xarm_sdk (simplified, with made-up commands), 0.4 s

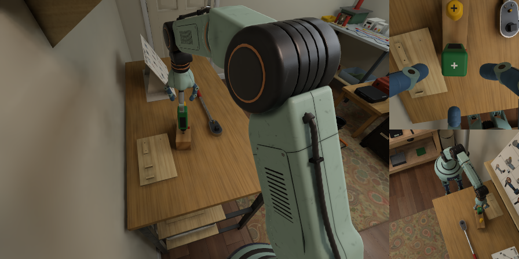R 573 94 271, 8 1 -100, -68 -73 -6, 70, tips 0 -43 145, 37 22 145, -37 21 145. Base. Head -16 48. Camera 47 189 702, 64 -18 -74, -27 -96 0
arm.set_servo_cartesian([573.5, 94.5, 271.5, -176.6, -3.0, -43.0])
arm.set_gripper_position(416)
arm.move_thumb(0.0, -43.0, 145.2)
arm.move_index(37.1, 21.5, 145.2)
arm.move_middle(-36.7, 21.3, 145.1)
base.move(0.0, 0.0, 0.0)
head.move(-15.5, 48.1)

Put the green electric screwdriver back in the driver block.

arm.set_servo_cartesian([547.0, 90.5, 300.0, -168.3, -13.1, -33.4])
arm.set_gripper_position(418)
arm.move_thumb(0.0, -43.6, 145.8)
arm.move_index(37.0, 21.4, 145.3)
arm.move_middle(-36.4, 22.0, 145.7)
